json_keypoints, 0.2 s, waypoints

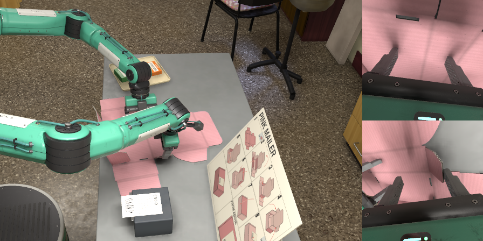R 695 -164 876, -9 34 -94, 4 -94 -34, 78. L 647 -2 818, 1 -35 -94, 100 3 0, 90. Base. Camera 512 -1129 1847, 18 73 -66, 98 -20 5
{"right": {"points": [706.4, -204.3, 988.8, 693.3, -117.7, 893.2, 697.2, -209.6, 859.7]}, "left": {"points": [646.0, 39.3, 930.2, 702.1, -1.0, 817.7, 592.1, -3.7, 817.7]}, "base": [0.0, 0.0, 0.000]}

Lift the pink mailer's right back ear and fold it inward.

{"right": {"points": [711.9, -181.6, 972.7, 690.7, -113.8, 866.4, 694.4, -199.7, 847.4]}, "left": {"points": [646.5, 37.9, 927.0, 702.3, -3.5, 814.8, 592.3, -6.1, 815.0]}, "base": [0.1, 0.0, 0.000]}
